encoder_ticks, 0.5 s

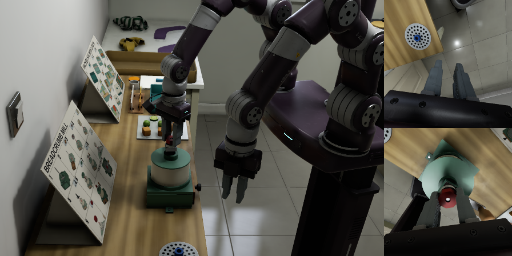R joints -14 24 28 93 0 35 162, 443 -92 210, 0 0 -100, 53 -85 0, 31. L joints 10 7 34 102 0 37 36, 396 248 251, -1 0 -100, -71 70 0, 23. Torso joints 835. Base. Camera 788 969 869, -31 -82 -48, -94 32 7
1887,2316,2365,3111,2050,2446,3894,31,2162,2130,2438,3207,2046,2468,2454,23,835,0,0,2048

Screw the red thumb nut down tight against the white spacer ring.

1890,2315,2366,3112,2060,2445,3850,42,2162,2130,2438,3207,2046,2468,2454,23,835,0,0,2048
